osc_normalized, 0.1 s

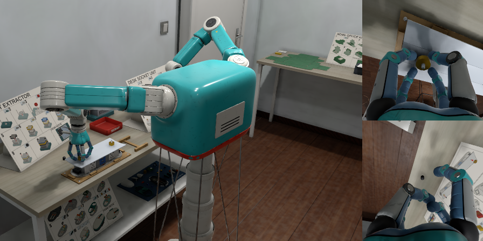R 376 -222 146, 0 0 -100, 94 -34 0, 0, tips 0 18 98, 33 0 123, 0 19 87, -33 0 123. L 377 354 82, -1 0 -100, 94 -33 -1, 32, tips 0 22 123, 23 0 123, 0 -23 123, -23 0 123. Base. Camera -849 1152 912, 59 -70 -41, -75 -66 4

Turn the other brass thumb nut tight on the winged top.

[0.000, 0.000, 0.000, 0.000, 0.000, 0.000, 1.00, 0.000, 0.000, 0.000, 0.000, 0.000, 0.000, 0.000, 0.000, 0.000, 0.000, 0.000, 0.000, 0.002, -0.006, -0.003, -0.008, -0.001, 0.355, 0.50, 0.000, 0.000, 0.000, 0.000, 0.000, 0.000, 0.000, 0.000, 0.000, 0.000, 0.000, 0.000, 0.000, 0.000, 0.000]
